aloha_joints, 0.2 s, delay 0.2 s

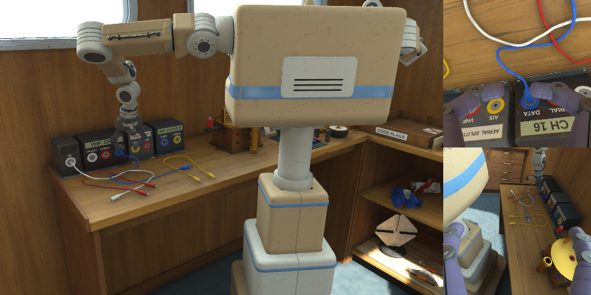R joints 72 43 -35 105 -83 42 142, 319 -117 451, -26 86 -44, 93 34 11, 126, tips 0 -74 146, 0 74 147. L joints 32 88 -63 107 -46 -20 33, 294 543 94, 26 10 -96, -36 93 0, 27, tips 0 22 130, 0 -22 130. Torso joints 622. Base. Camera -967 343 562, 93 -11 -35, -11 -99 2
[0.551, 1.540, -1.105, 1.866, -0.798, -0.345, 0.576, 0.22, 0.000, 0.022, 0.130, 0.000, -0.022, 0.130, 1.252, 0.755, -0.619, 1.838, -1.445, 0.731, 2.473, 1.00, 0.000, -0.074, 0.146, 0.000, 0.074, 0.147, 0.622, 0.000, 0.000, 0.000]

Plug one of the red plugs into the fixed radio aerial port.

[0.521, 1.567, -1.122, 1.863, -0.693, -0.252, 0.252, 0.22, 0.000, 0.022, 0.130, 0.000, -0.022, 0.130, 1.252, 0.755, -0.619, 1.839, -1.445, 0.731, 2.474, 1.00, 0.000, -0.074, 0.146, 0.000, 0.074, 0.147, 0.622, 0.000, 0.000, 0.000]
